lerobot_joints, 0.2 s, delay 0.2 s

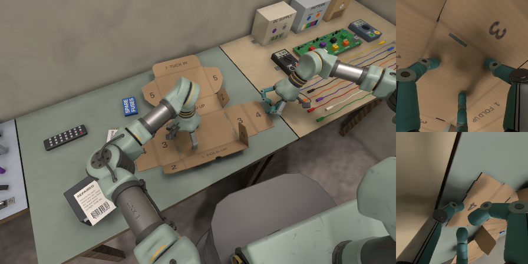R joints 82 53 -91 89 -93 79 97, 521 -244 18, 0 47 -88, -1 88 47, 12, tips 0 -4 149, 17 10 109, -16 10 108. L joints 76 24 -77 92 -144 120 90, 519 93 17, 0 -1 -100, 42 91 -1, 89, tips 0 52 147, 46 -26 147, -45 -26 146. Torso joints 259. Base. Camera 93 215 763, 49 -19 -85, -35 -94 1
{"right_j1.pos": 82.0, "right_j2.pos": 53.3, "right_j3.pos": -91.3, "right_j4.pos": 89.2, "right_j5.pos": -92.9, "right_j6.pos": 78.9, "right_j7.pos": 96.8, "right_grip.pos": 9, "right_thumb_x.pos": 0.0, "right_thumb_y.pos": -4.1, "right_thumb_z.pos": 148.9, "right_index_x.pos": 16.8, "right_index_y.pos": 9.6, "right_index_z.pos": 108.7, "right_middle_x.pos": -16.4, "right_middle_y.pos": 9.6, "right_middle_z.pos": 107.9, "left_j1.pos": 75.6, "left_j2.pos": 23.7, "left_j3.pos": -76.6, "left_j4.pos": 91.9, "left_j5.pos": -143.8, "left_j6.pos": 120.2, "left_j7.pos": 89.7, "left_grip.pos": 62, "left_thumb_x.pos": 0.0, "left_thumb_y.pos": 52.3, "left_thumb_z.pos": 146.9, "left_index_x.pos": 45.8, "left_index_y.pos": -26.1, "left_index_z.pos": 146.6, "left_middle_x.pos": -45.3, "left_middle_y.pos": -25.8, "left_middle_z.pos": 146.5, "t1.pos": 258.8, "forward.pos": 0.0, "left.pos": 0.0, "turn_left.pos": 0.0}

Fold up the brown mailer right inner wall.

{"right_j1.pos": 84.0, "right_j2.pos": 53.0, "right_j3.pos": -91.0, "right_j4.pos": 90.3, "right_j5.pos": -93.1, "right_j6.pos": 80.7, "right_j7.pos": 98.4, "right_grip.pos": 8, "right_thumb_x.pos": 0.0, "right_thumb_y.pos": 2.7, "right_thumb_z.pos": 145.0, "right_index_x.pos": 16.9, "right_index_y.pos": 9.7, "right_index_z.pos": 108.6, "right_middle_x.pos": -16.5, "right_middle_y.pos": 9.7, "right_middle_z.pos": 107.8, "left_j1.pos": 74.6, "left_j2.pos": 23.9, "left_j3.pos": -76.9, "left_j4.pos": 92.0, "left_j5.pos": -144.6, "left_j6.pos": 119.3, "left_j7.pos": 90.3, "left_grip.pos": 52, "left_thumb_x.pos": 0.0, "left_thumb_y.pos": 52.8, "left_thumb_z.pos": 146.9, "left_index_x.pos": 39.8, "left_index_y.pos": -25.3, "left_index_z.pos": 147.6, "left_middle_x.pos": -42.1, "left_middle_y.pos": -24.4, "left_middle_z.pos": 147.4, "t1.pos": 258.4, "forward.pos": 0.0, "left.pos": 0.0, "turn_left.pos": 0.0}
